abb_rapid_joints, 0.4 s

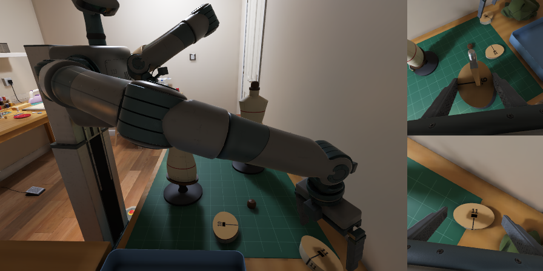R joints 89 37 -113 55 -73 53 -12, 818 -378 72, 26 13 -96, 45 -89 0, 128. L joints 117 -11 -101 131 -108 82 131, 391 -145 261, 54 -15 -83, -26 -97 1, 78. Torso joints 699. Base. Camera 563 -780 528, -13 91 -40, 99 13 -2
T_ROB_R: MoveAbsJ [88.7,36.5,-113.0,55.2,-73.4,53.3,-12.1], vmax, fine, tool0;
T_ROB_R: g_MoveTo 128.0;
T_ROB_L: MoveAbsJ [116.7,-11.3,-100.7,130.8,-108.0,81.9,131.5], vmax, fine, tool0;
T_ROB_L: g_MoveTo 78.0;
Set_torso [698.7];
Set_base [0.0,0.0,0.0];

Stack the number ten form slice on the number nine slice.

T_ROB_R: MoveAbsJ [88.8,36.5,-113.1,55.3,-73.6,53.3,-12.0], vmax, fine, tool0;
T_ROB_L: MoveAbsJ [116.7,-11.1,-100.4,130.9,-107.7,81.7,131.4], vmax, fine, tool0;
T_ROB_L: g_MoveTo 104.0;
